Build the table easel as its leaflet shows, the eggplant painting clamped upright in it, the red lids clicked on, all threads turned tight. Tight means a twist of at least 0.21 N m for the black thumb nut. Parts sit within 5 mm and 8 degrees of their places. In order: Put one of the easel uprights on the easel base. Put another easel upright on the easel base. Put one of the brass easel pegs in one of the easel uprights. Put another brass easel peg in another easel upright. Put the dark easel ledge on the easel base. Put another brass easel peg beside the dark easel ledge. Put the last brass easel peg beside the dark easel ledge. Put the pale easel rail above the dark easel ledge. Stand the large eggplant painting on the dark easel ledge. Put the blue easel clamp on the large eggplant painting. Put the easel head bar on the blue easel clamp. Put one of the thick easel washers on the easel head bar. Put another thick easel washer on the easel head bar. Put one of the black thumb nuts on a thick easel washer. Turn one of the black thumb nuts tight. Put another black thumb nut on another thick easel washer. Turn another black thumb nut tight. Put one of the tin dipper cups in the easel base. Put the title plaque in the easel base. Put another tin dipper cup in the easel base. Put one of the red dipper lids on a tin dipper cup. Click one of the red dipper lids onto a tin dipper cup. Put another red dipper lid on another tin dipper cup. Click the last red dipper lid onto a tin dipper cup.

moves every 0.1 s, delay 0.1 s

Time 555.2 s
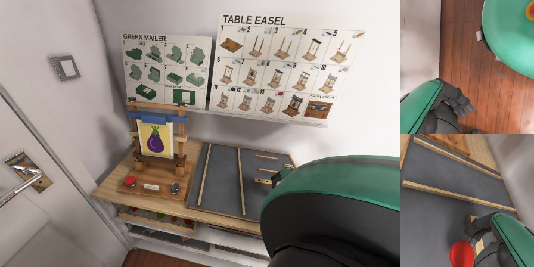C534 R588626334504600495427506568037t515520624i524572625m507572625r490542556l478542551e601581239 L432740167527571435550432446025t515473624i521433626m504434625r488432622l473430609e452609174 E464531

R440484510498503498500
R438486507498503498500
R438489505498503497500
R438491503499503497500
R437492501500504497500
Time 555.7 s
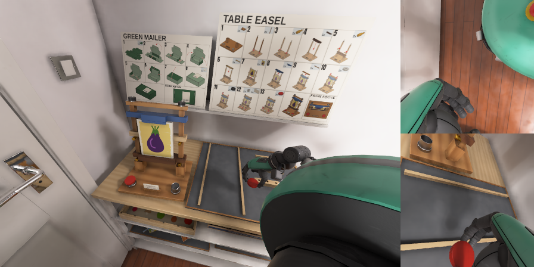C534 R555620337510599491431513571037t515520624i524572625m507572625r490542556l478542551e604582251 L432740167527571435550432446025t515473624i521433626m504434625r488432622l473430609e453609174 E464531

R437494499500504497500
R437495498500504497500
R436497497501505497500
R436499496501505497500
R438501496502506496500e471507558
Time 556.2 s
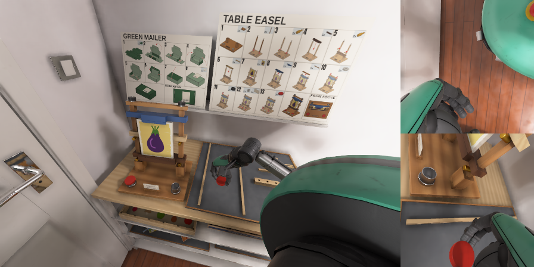C534 R520618336516598490438518576037t515520624i524572625m507572625r490542556l478542551e599583279 L432740167527571435550432446025t515473624i521433626m504434625r488432622l473430609e452609174 E464531

R440503496502507496500e456517549
R439504497503508496500e442526538
R438505498504508495500
R440508500505509494500
R446510502505509495500
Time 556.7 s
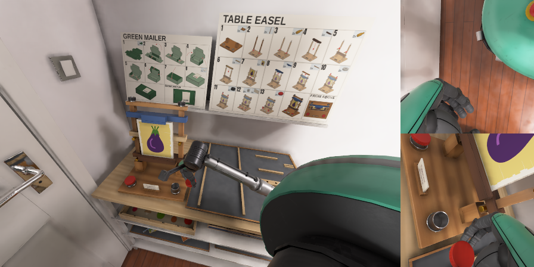C534 R488621335526596493453519586037t515520624i524572625m507572625r490542556l478542551e567595299 L432740167527571435550432446025t515473624i521433626m504434625r488432622l473430609e452609174 E464531

R458511504505508496500
R471511504504507497500
R484509503503504498500
R493506502
R498503501501500500500
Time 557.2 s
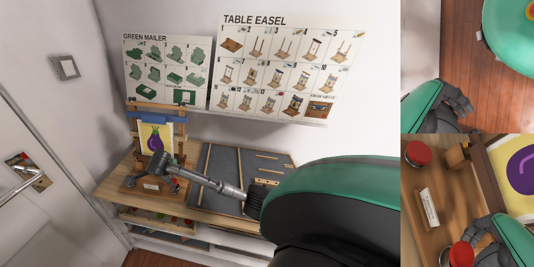C534 R474626337531595496463516591037t515520624i524572625m507572625r490542556l478542551e550598301 L432740167527571435550432446025t515473624i521433626m504434625r488432622l473430609e453609174 E464531

R500501500
hold
hold
R500502499499500500500
R501505499499501499500
R501506499499501499500
